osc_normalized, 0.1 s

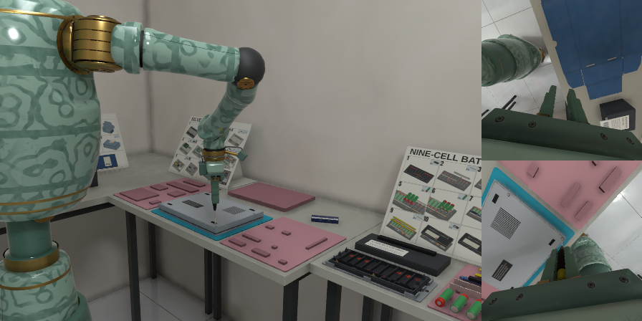R 389 -316 121, 2 -1 -100, -84 -55 -1, 12. L 264 386 199, 1 0 -100, 76 64 1, 22. Base. Camera -633 -884 506, 88 42 -22, 43 -90 1

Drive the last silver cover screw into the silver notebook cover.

[0.000, 0.000, 0.000, 0.000, 0.000, 0.000, 0.99, 0.000, 0.000, 0.000, 0.000, 0.000, 0.000, 0.60, 0.000, 0.000, 0.000]
